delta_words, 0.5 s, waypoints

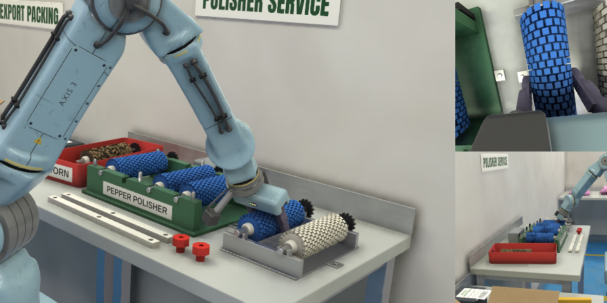R 88 368 1066, 35 83 43, 77 0 -64, 54. Camera 404, 2 22 98, 100 -7 0

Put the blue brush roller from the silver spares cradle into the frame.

R left 13 up 82 away 12 tipaway 0 close 9
